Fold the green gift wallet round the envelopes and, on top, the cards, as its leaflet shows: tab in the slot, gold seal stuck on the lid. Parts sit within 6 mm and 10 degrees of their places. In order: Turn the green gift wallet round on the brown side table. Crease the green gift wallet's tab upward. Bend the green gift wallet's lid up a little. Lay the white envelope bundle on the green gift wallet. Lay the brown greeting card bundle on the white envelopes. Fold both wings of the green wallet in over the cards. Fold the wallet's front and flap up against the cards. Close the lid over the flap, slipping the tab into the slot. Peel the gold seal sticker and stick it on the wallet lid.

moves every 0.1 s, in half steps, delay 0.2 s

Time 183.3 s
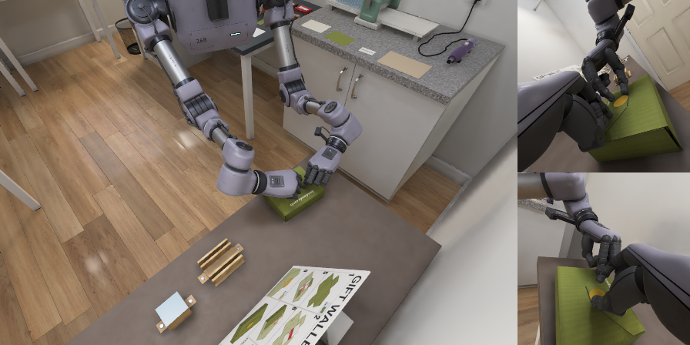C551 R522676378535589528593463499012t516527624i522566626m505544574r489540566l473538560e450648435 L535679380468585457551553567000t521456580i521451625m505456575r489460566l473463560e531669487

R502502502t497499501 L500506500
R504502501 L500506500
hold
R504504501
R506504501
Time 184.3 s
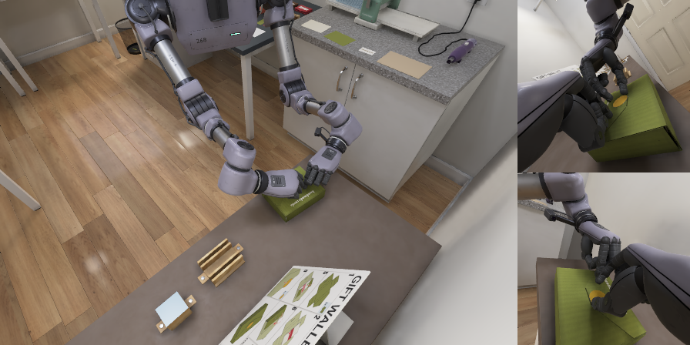C551 R523676378535589528593464499015t515525625i522566626m505544574r489540566l473538560e451648434 L535679380468584457551554567000t521456580i521451625m505456575r489460566l473463560e531669487

Rt497505499
hold
R505506503
R506504501t497505499 Li500495501
R506502501
Rt498506498 Li501494501
R505502503
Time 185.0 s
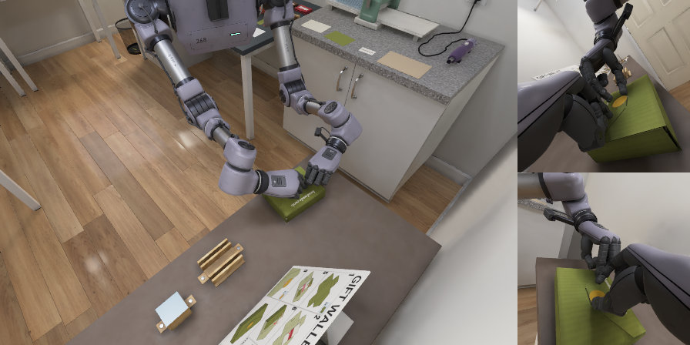C551 R523676377535589528593464499014t514525625i522566626m505544574r489540566l473538560e451647434 L535679380468584457551554567000t521456580i521451625m505456575r489460566l473463560e531669487

R506502501t499507498
hold
R506500501t499508499
Rt500508499
hold
Rt501508498
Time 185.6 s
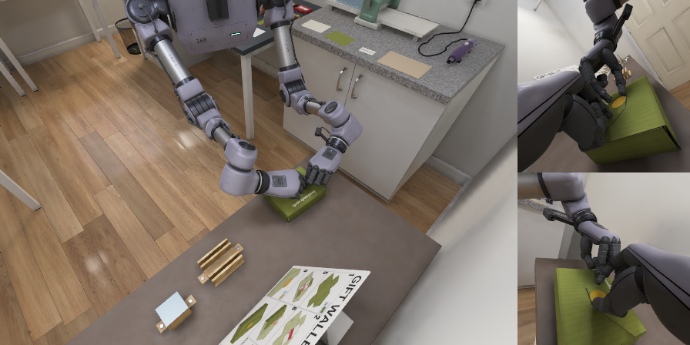C551 R524676377535589528593464499014t513526625i522566626m505544574r489540566l473538560e452647434 L535679380468584457551554567000t521456580i521451625m505456575r489460566l473463560e531669487

Rt501508498
Rt501509498
Rt502509498
R505498503
hold
R503496503t503509498
R504496501 Li501493502
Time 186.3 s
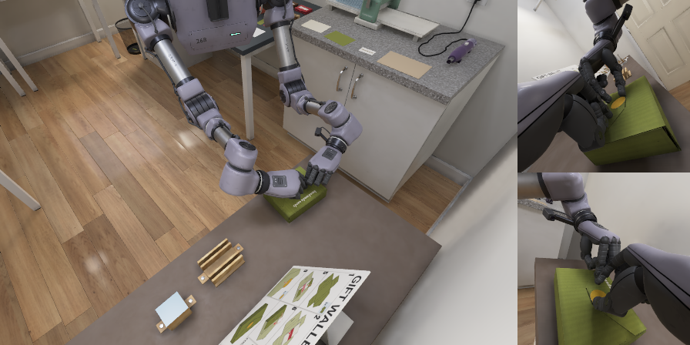C551 R524676377535589528593463499013t513527624i522566626m505544574r489540566l473538560e452647434 L535679380468584457551554567000t521456580i521451625m505456575r489460566l473463560e531669487

hold
hold
R503500505 Li500496501
Rt502506499 Li500497500
hold
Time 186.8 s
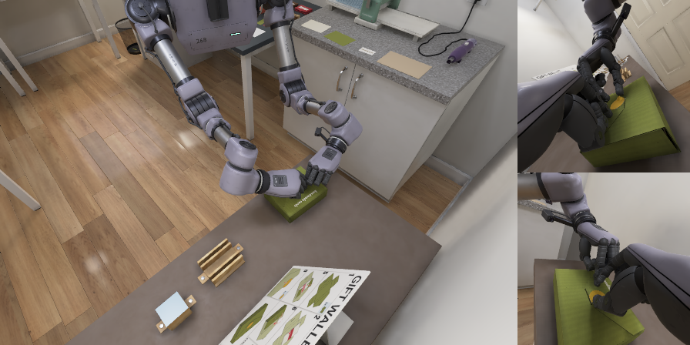C551 R524675377535589528593463499010t515529624i522566626m505544574r489540566l473538560e452647434 L535679380468584457551554567000t521456580i521449626m505456575r489460566l473463560e531669487

Rt501504500
R501500504t501502500
R501498504
R499496504t500498500
R496492501t499495501 L498502502i500498500
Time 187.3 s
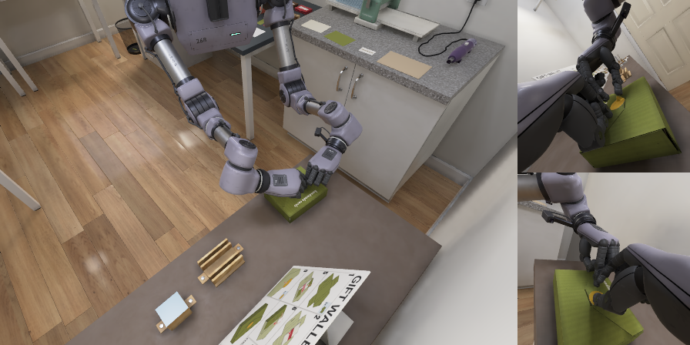C551 R524675378536589528593463499007t516533624i522566626m505544574r489540566l473538560e452647434 L535679380468584457551554567000t521456580i521450625m505456575r489460566l473463560e531669487

R496484501497500495500 L502494502
R496478501490500490500 L505486503
R491480502483498482500t499498500 L511476504
R485488505477498475500 L513472505i500499500
R480490506474498470500 L517474506i500501500
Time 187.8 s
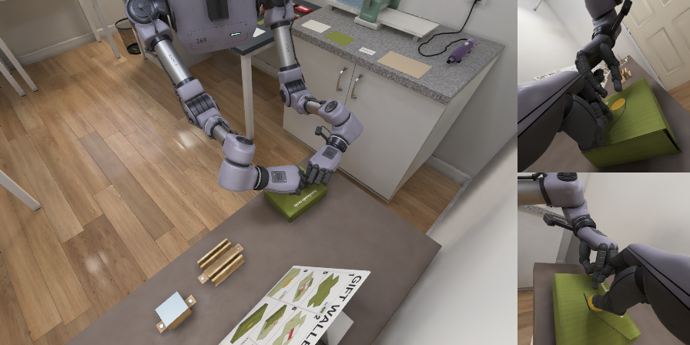C551 R524671378539589525592460501011t516528624i522566626m505544574r489540566l473538560e451649435 L535678381468585457551553567000t521456580i521452625m505456575r489460566l473463560e532669487

R482492506476498470500 L517476508i500499500
R489496504486498481500 L513484505i500499500
hold
R500498498498500498500
hold
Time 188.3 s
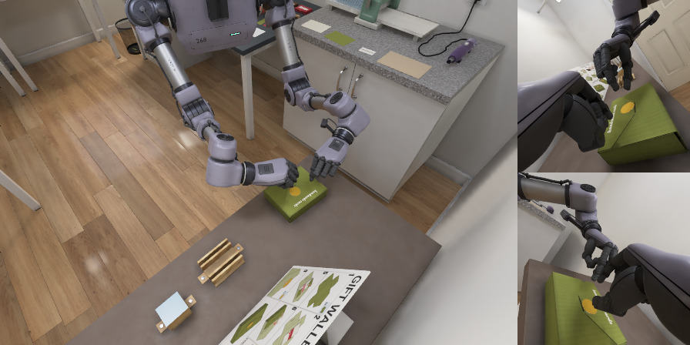C551 R520668378558581509580441512012t515527624i522566626m505544574r489540566l473538560e445658442 L540672382468585457551553567000t521456580i520453624m505456575r489460566l473463560e536668487

hold
hold
L498500498
R497502495 L495500495 B499501501
R491502492 L492500490500502500500 B498503502
R486500487500502500500 L488502487 B496504504
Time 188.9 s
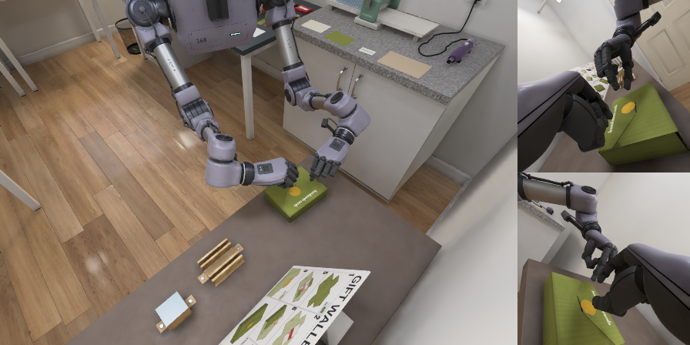C551 R521668378559581509580441512012t515527624i522566626m505544574r489540566l473538560e445658442 L539672382468585457551553567000t521456580i520453624m505456575r489460566l473463560e536668487

R485500483 L485500483500502500500 B495506505
R480500479500502500500 L480500477500502500500 B494507506
R476500476500502500500 L477500473 B493508506
R473500472500504500500 L476500470500504500500 B492509507
R470500469 L472500469 B491510508
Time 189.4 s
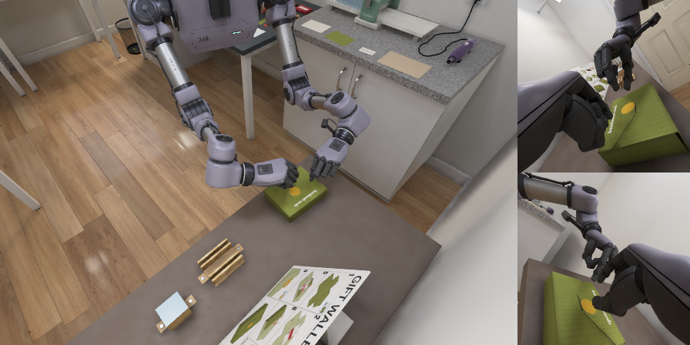C551 R521668378558581509580441512012t515527624i522566626m505544574r489540566l473538560e445658441 L539672382468585457551553567000t521456580i520453624m505456575r489460566l473463560e535667486

R470500469500504500500 L471500465500504498500 B490511509
R468500467500504500500 L467500462 B490511510
R465502464500504500500 L466500460500504500500 B489512510
R463500461500504500500 L466500460500504500500 B489512510
R463498461500504500500 L466498460500504500500 B489512510
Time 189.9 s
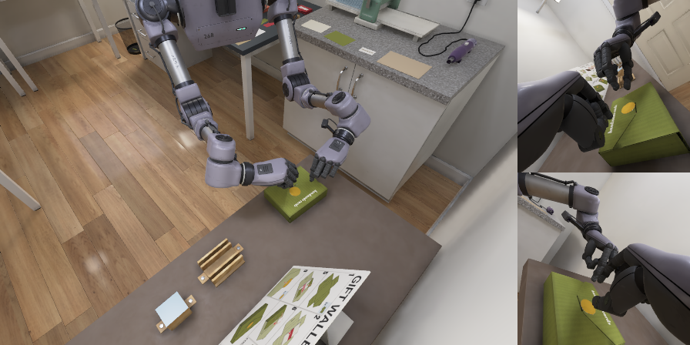C551 R521668378558581509580441512012t515527624i522566626m505544574r489540566l473538560e444656441 L539672382468585458551553567000t521456580i520453624m505456575r489460566l473463560e534661487

R465500464500504500500 L466500460500504500500 B489512510
R465500464500504500500 L466500460500504500500 B489512510
R467500464500504500500 L467500462 B489512510
R467500464500504502500 L469500465500502500500 B490512510
R470500469500504500500 L469500465500504500500 B491511509
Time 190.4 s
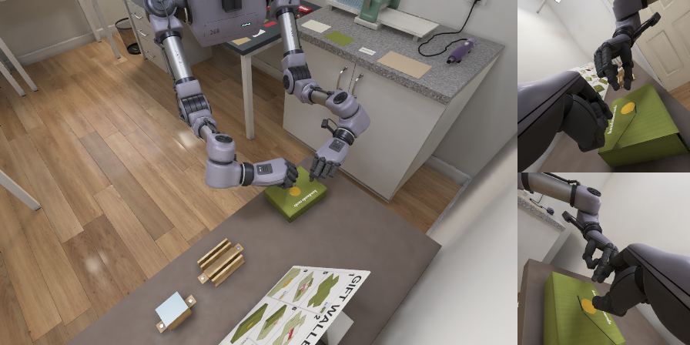C551 R520668378559581509580441512012t515527624i522566626m505544574r489540566l473538560e444653442 L539672382467585458552553567000t521456580i520453624m505456575r489460566l473463560e534656488

R472500469500504500500 L473498465 B491510508
R473500472500504500500 L476498470500502500500 B492509507
R476500476 L477500475500502500500 B493508507
R482500480500502500500 L482500480 B494506506
R485498483 L486498481498502500500 B495505505
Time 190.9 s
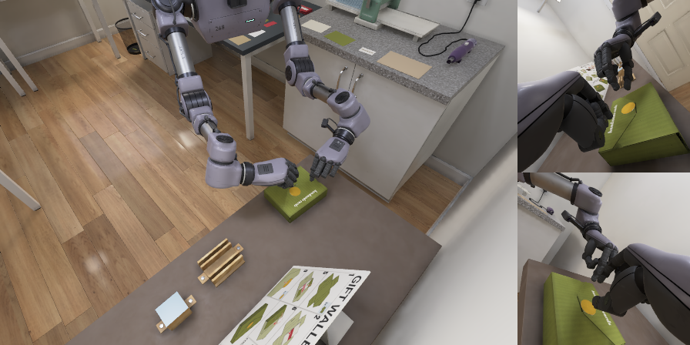C551 R520668378558581509580441512012t515527624i522566626m505544574r489540566l473538560e445649443 L539672382468585458551553568000t521456580i520453624m505456575r489460566l473463560e537647490

R486500487500502500500 L486502487 B496504503
R491502492 L492500490 B497503502
hold
R498500498
hold
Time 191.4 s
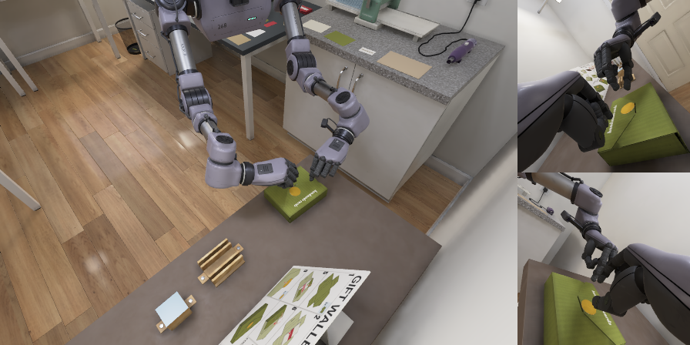C551 R521668378558581509580441512012t515527624i522566626m505544574r489540566l473538560e446647443 L539672382468585457551553567000t521456580i520453624m505456575r489460566l473463560e538644491

hold
hold
R500502500505516503500t500501500i500499500 L498504500
R500504498509530504500t500505500i500496500 L497508497
R500508500511536504500t500503499i500497499l500500499 L496512499
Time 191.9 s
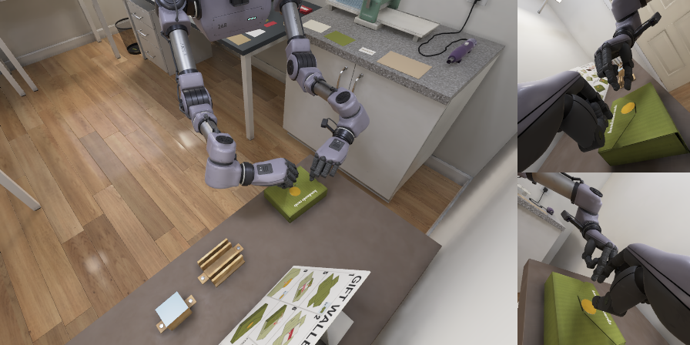C551 R520668378558581509580441511012t515527624i522566626m505544574r489540566l473538560e445649444 L539672382468585457551553567000t521456580i520453624m505456575r489460566l473463560e538644491

R500508498513536507500t500508498i499493498m500500498r500500498l500500498 L496512499
R502506498513538507500t500501500i500498500m500499500r500499500l500499500 L497512497
R502506498513538507500m500500501r500500501 L497510497
R500508498511536506500t501503499i500497499m500500499r500500499l500500499 L498510500
R501506496511536506500t500500501i500500501m500501500r500501500l500501500 L498508500
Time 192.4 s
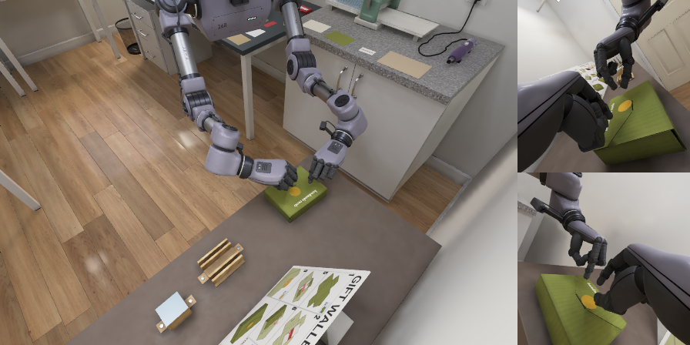C551 R520670377555583500582446481003t515533623i522559624m505543573r489540565l473538559e445658453 L538675382468585457551553567000t521456580i520453624m505456575r489460566l473463560e538644491

R503506497511536506500t500502500i500498500 L498506498
R502506498511538506500t499498501i500502501m500500501r500500501l500500501 L498506498
R502506498513538507500t500499500 L498508500
R502508498513536507500 L500508500
R503506497511536506500 L500508500
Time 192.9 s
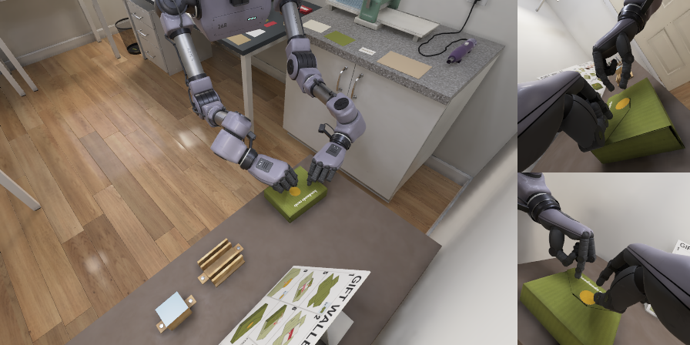C551 R520672376548587491571455446003t515533624i522559625m505544574r489540566l473538559e452664465 L538677381468585457551553567000t521456580i520453624m505456575r489460566l473463560e538643491

R503506497511534506500 L500504498500500498500
R503508497509530506500 L500506500
R502510498507526506500 L500504500
R500514498505516505500 L500506500
R502516500 L500506500
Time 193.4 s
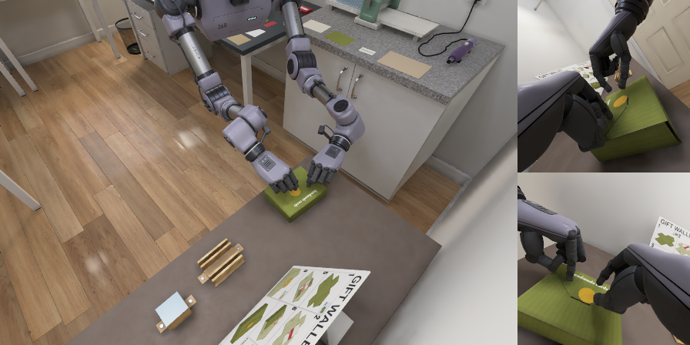C551 R520674375541590487555464424004t515532624i522560626m505544574r489540566l473538560e460664471 L538678381468585458551553567000t521456580i520453624m505456575r489460566l473463560e538643490

R500510500 Li500497501
R500504500
hold
Li500497501
Li500503499
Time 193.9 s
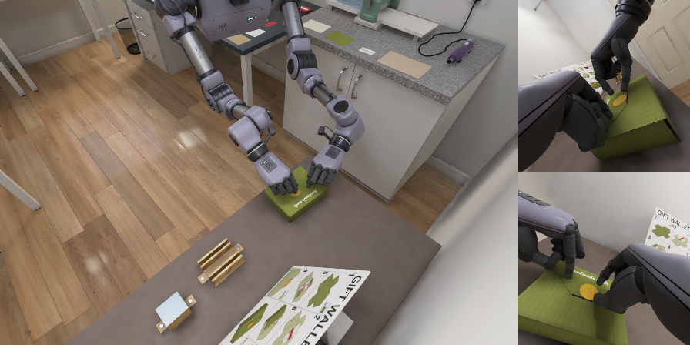C551 R521676375538591487550467420004t515532624i522560626m505544574r489540566l473538560e462664472 L538679381468585457551553567000t521456580i521451625m505456575r489460566l473463560e538643491

hold
Li500504499
Li500504499
Li500501499
Li500503499
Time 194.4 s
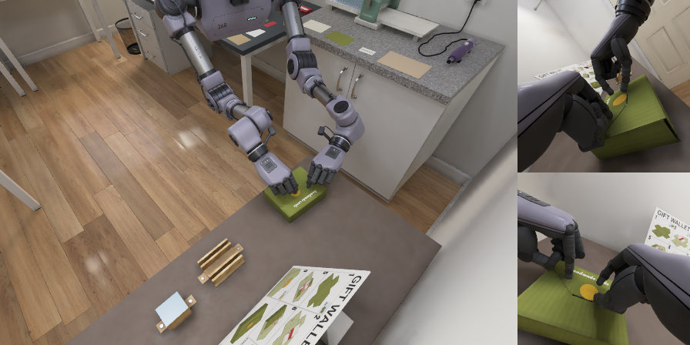C551 R521676375538591486550467420004t515532624i522560626m505544574r489540566l473538560e462664472 L538679381468585457551553567000t521456580i520452625m505456575r489460566l473463560e538643490

hold
R500500500
L500504502
R498500498
R497502495
R499504496
R500506498
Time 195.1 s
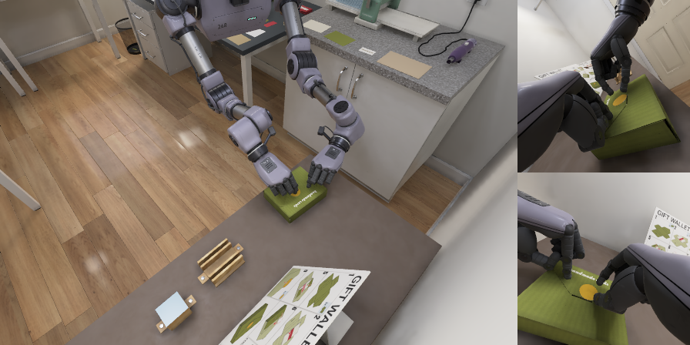C551 R520676374538591486550467420004t515532624i522560626m505544574r489540566l473538560e462664472 L538679381468585457551553567000t521456580i520453624m505456575r489460566l473463560e538643490

R500506500
hold
R500502500
R502500500
R504500499 Li500501499
hold
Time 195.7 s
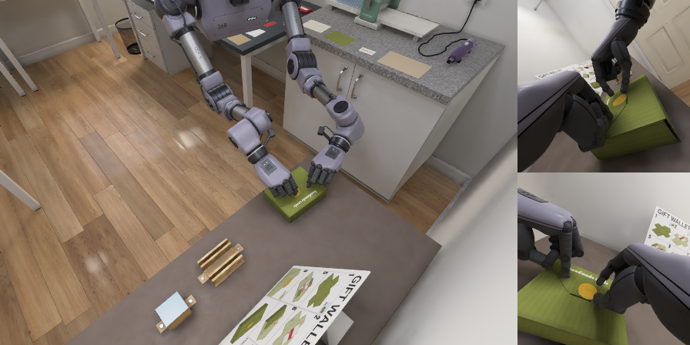C551 R520677374538591486550467420004t515532624i522560626m505544574r489540566l473538560e461664472 L538679381468585457551553567000t521456580i520453624m505456575r489460566l473463560e538643490

R504500499
hold
R502498500t500500501 Li500499500
R502496500
hold
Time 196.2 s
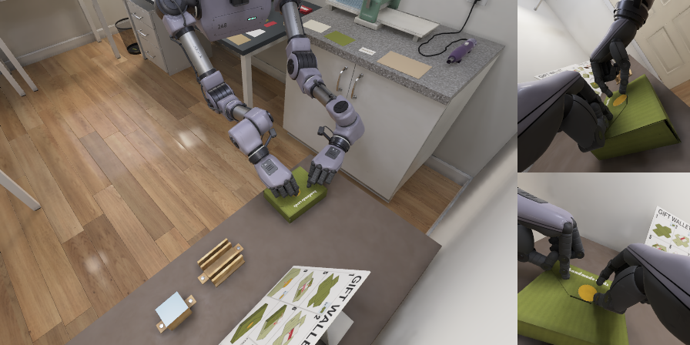C551 R521677373538591486550467420004t515532624i522560626m505544574r489540566l473538560e462663471 L538679381468585457551553567000t521456580i520454624m505456575r489460566l473463560e538643490

R500496500
R500496500t500500499
R502496500
R502496500
Li500498501
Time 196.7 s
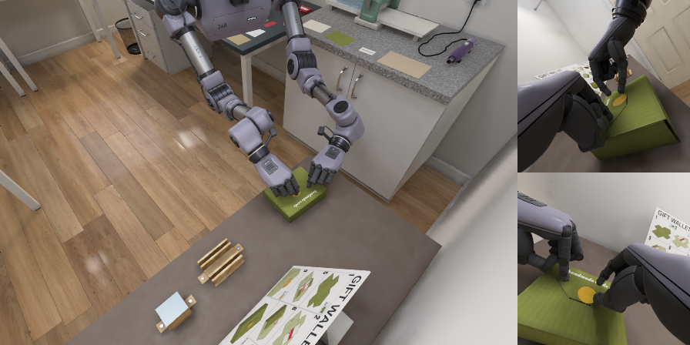C551 R521676373538591486550467420004t515532624i522560626m505544574r489540566l473538560e462663471 L538679381468585457551553567000t521456580i520454624m505456575r489460566l473463560e538643490

hold
hold
R499500504489492496500
R496498507477482491500
R493500513473478490500
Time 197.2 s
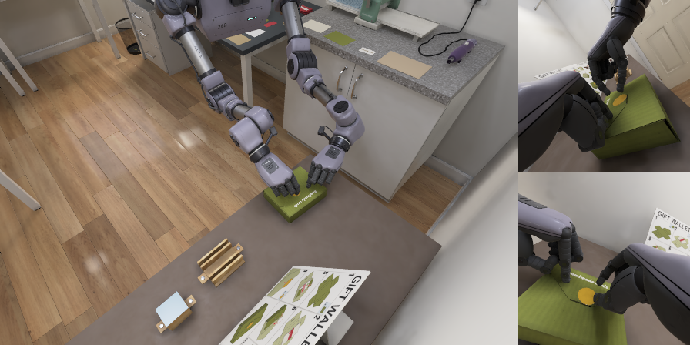C551 R522675373539591486550466420005t515532624i522560626m505544574r489540566l473538560e462663471 L538679381468585457551553567000t521456580i520452625m505456575r489460566l473463560e538643490

R494500511473478490500 Li500501500
R496500509475478491500
R494502507479482491500
R495504505487488495500
R498508502 Li500501500
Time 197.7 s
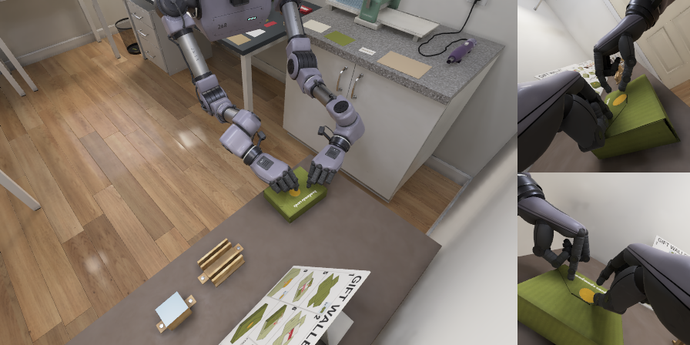C551 R521675375550583474560445442005t515532624i522560626m505544574r489540566l473538560e455668474 L538679381468585457551553567000t521456580i520452625m505456575r489460566l473463560e538643490

hold
hold
hold
R500504502 Li500501500
R500506502
R500506500
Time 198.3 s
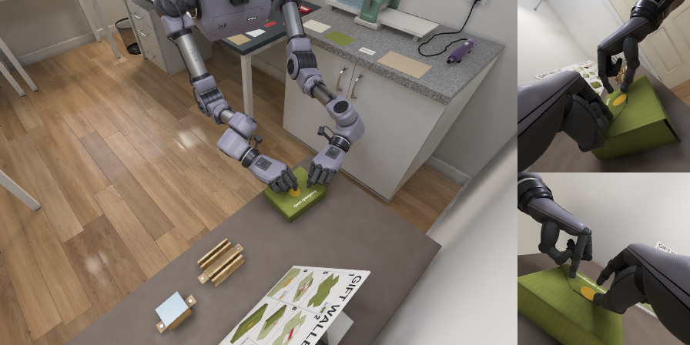C551 R521676376552581472561442446005t515532624i522560626m505544574r489540566l473538560e452669474 L538679381468585457551553567000t521456580i520453625m505456575r489460566l473463560e538643490

R500506500
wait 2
R502502500t499499501
Rt499498501
R504502499
hold
R504502499
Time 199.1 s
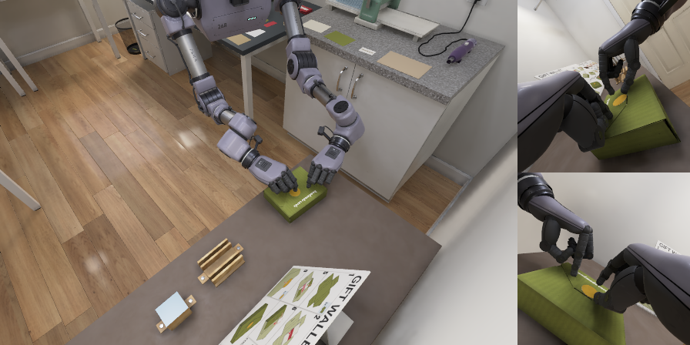C551 R521677376552581473561443446003t515534624i522560626m505544574r489540566l473538560e452669474 L538679381468585457551553567000t521456580i520453625m505456575r489460566l473463560e538643490

R504502499t500498501 Li500502499
R507502497
Li500503499
hold
Rt499499500 Li500503499
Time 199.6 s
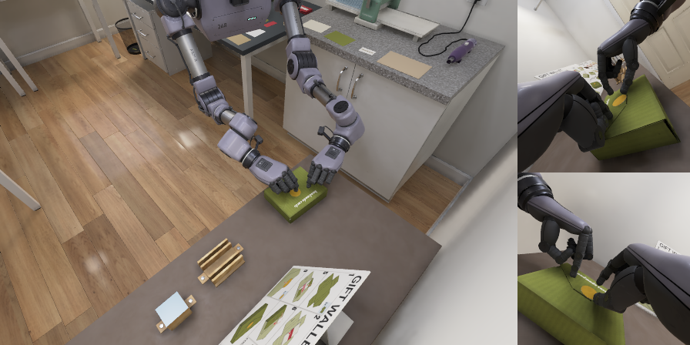C551 R521676375552581473561443446005t515532625i522560626m505544574r489540566l473538560e453669473 L538679381468585457551553567000t521456580i520453624m505456575r489460566l473463560e538643490

Li500501500
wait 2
Li500499500
hold
L500506502
R502502500
Li500499500
R504500499
hold
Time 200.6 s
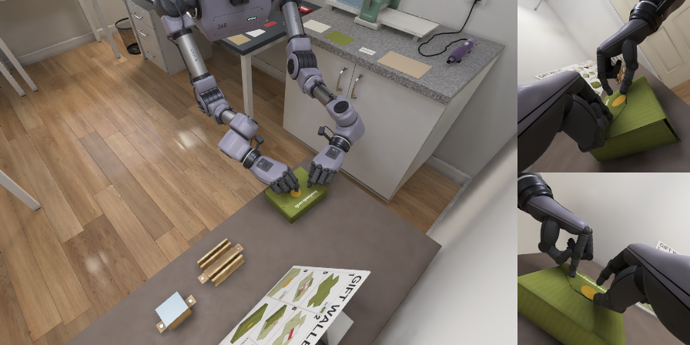C551 R521676375552581473561443446005t515532625i522560626m505544574r489540566l473538560e453669473 L538679381468585457551553567000t521456580i520455624m505456575r489460566l473463560e538643490

R502498498t500499500
R502498500
hold
R502498500t500501499 Li500498501
Rt501502499
Li500497501
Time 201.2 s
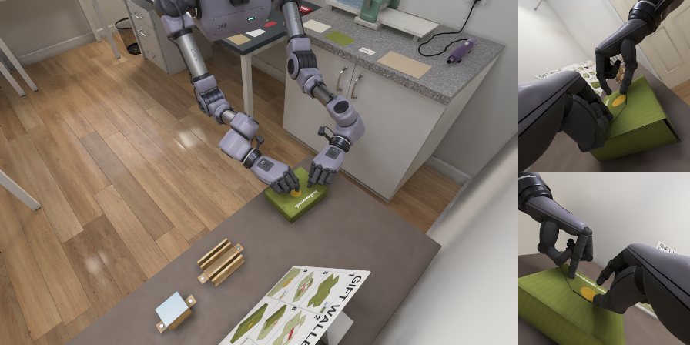C551 R522676375552581473561443446007t514530625i522560626m505544574r489540566l473538560e453668473 L538679381468585457551553567000t521456580i520455624m505456575r489460566l473463560e538643490

hold
hold
R500498508499498496500 Li500498501
R501498516497496493500
R499500522497496495500
R502502521
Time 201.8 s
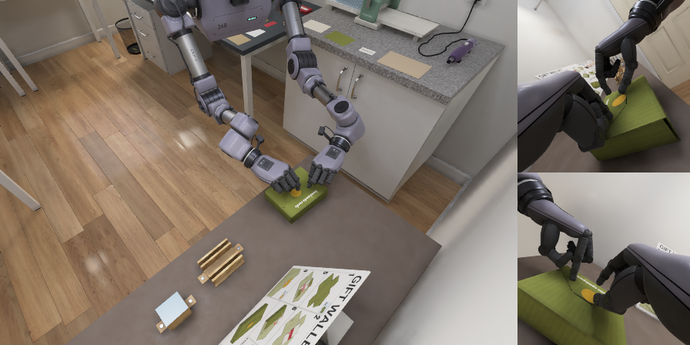C551 R522675376554580473561441447005t515532624i522560626m505544574r489540566l473538560e453669474 L538679381468585457551553567000t521456580i520453625m505456575r489460566l473463560e538643490

R502504517
R500506508
R499508504
R500508502
Li500499500
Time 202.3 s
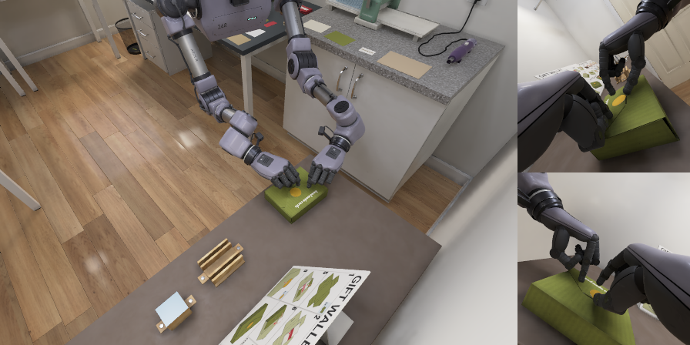C551 R523676380555579472561440448005t515532624i522560626m505544574r489540566l473538560e452671478 L538679381468585457551553567000t521456580i520452625m505456575r489460566l473463560e538643490

Li500501500
R500500498t500500501
R502500498
R505500497
Rt499500500
R504500499
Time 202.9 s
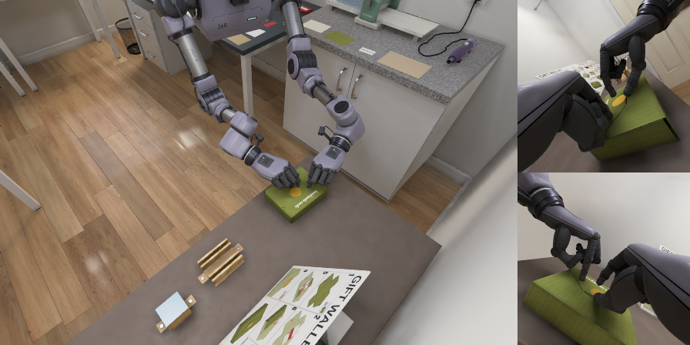C551 R523677380555579472561440448004t515532624i522560626m505544574r489540566l473538560e453670477 L538679381468585457551553567000t521456580i520453625m505456575r489460566l473463560e538643490

R504500499t499499500
R505500497
R505502497
hold
Rt500501500
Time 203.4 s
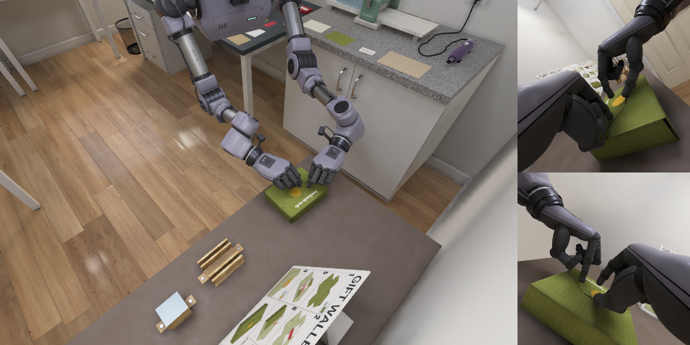C551 R524676379555579472561440448005t515531625i522560626m505544574r489540566l473538560e454670477 L538679381468585457551553567000t521456580i520453625m505456575r489460566l473463560e538643490

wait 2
R504502501t500502500
R504502499
R506502499t501502499
hold
Rt501503499
R504500499
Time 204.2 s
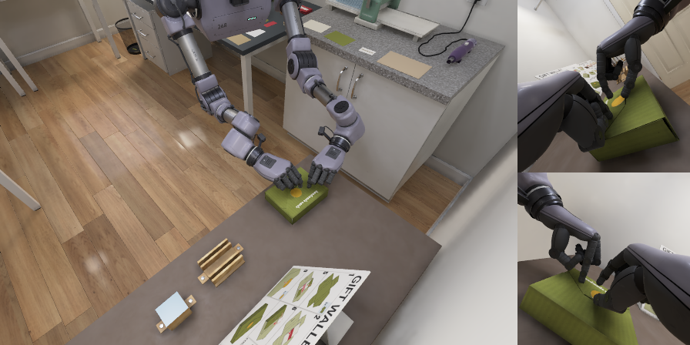C551 R525676379555579472561440448006t514531625i522560626m505544574r489540566l473538560e454669476 L538679381469585457551553567000t521456580i520453625m505456575r489460566l473463560e538643490

hold
R506498499t502504499
hold
R504498501t502505499
R504496501t502506499
hold
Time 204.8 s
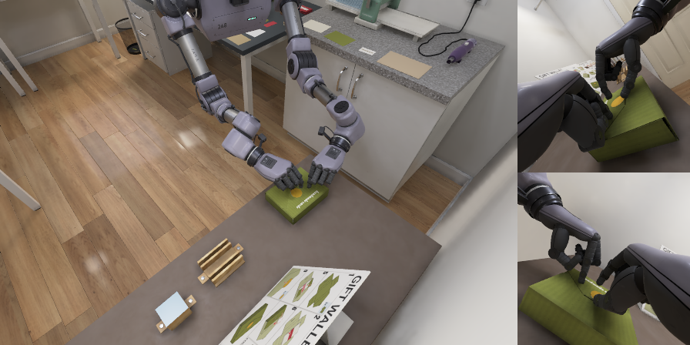C551 R525676378555579472561440448007t514530624i522560626m505544574r489540566l473538560e454669476 L538679381469585457551553567000t521456580i520453625m505456575r489460566l473463560e538643490

hold
R502496500t503507499
hold
R504496501t503507499
hold
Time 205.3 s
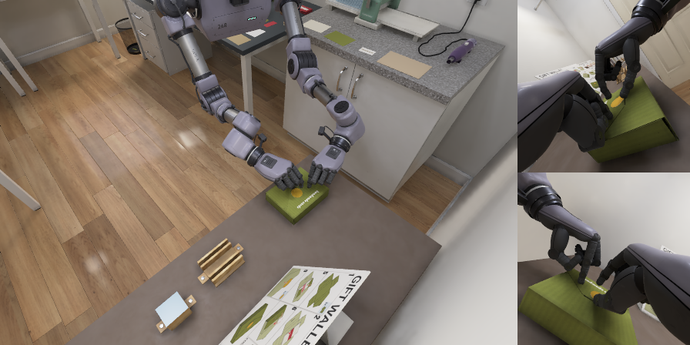C551 R525676378555579472561440448006t514531625i522560626m505544574r489540566l473538560e454669476 L538679381469585457551553567000t521456580i520453624m505456575r489460566l473463560e538643490

Rt502507498 Li500500499
hold
Rt502507498 Li500502499
Li500502500
hold
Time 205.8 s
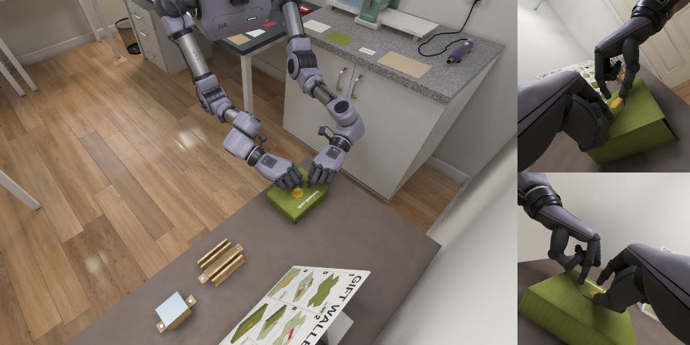C551 R525676378555579472561440448004t515532625i522560626m505544574r489540566l473538560e455669476 L538679381469585457551553567000t521456580i520453624m505456575r489460566l473463560e538643490

Li500504499
Li500502499
R500498498 L497508503
R500498498
R500498498 L497510503
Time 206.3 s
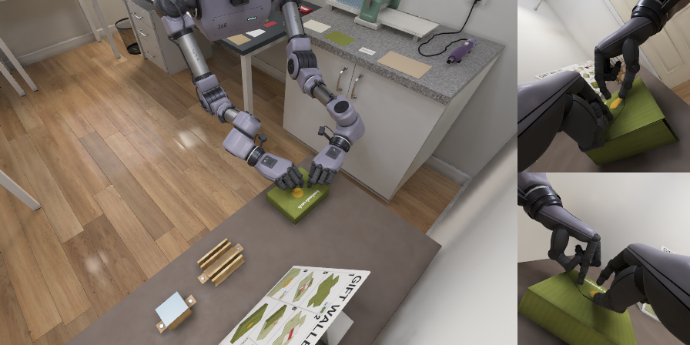C551 R526676378555579472561440448004t515532624i522560626m505544574r489540566l473538560e455669476 L538679381468585457551553567000t521456580i520455624m505456575r489460566l473463560e538643490

R500496498 Li500502499
hold
R502496498 Li500503498
R502496498t500506498
R503494497 Li500502499
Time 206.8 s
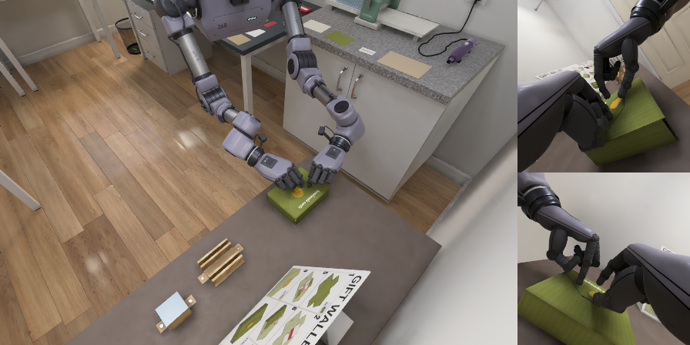C551 R525675378555579473561440448004t516532625i522560626m505544574r489540566l473538560e455669475 L538679381468585457551553567000t521456580i520454624m505456575r489460566l473463560e538643490

Li500501500
Li499506497
Li500504498
Rt500500501 Li500505498
Rt500498501 Li499509496
